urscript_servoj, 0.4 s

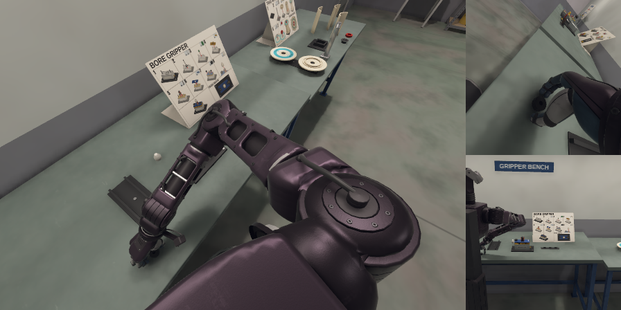R joints 72 13 -120 108 47 -30 19, 294 116 14, 1 0 -100, -11 99 0, 41, tips 12 12 104, 20 67 105, 5 66 105, -8 33 55, -18 33 50. Torso joints 759. Base. Camera 108 -44 619, 45 -33 -83, -60 -80 0
servoj([1.2641, 0.2260, -2.0981, 1.8909, 0.8250, -0.5151, 0.3388])
rq_move(124)
set_thumb([0.012, 0.012, 0.104])
set_index([0.020, 0.067, 0.105])
set_middle([0.005, 0.066, 0.105])
set_ring([-0.008, 0.033, 0.055])
set_little([-0.018, 0.033, 0.050])
set_torso([0.759])
set_base([0.000, 0.000, 0.0000])

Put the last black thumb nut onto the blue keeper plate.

servoj([1.2633, 0.2272, -2.0977, 1.8930, 0.8245, -0.5153, 0.3395])
rq_move(169)
set_thumb([0.013, 0.020, 0.104])
set_index([0.020, 0.058, 0.105])
set_middle([0.005, 0.059, 0.105])
set_ring([-0.008, 0.034, 0.054])
set_little([-0.017, 0.033, 0.049])
set_base([0.000, 0.000, -0.0001])
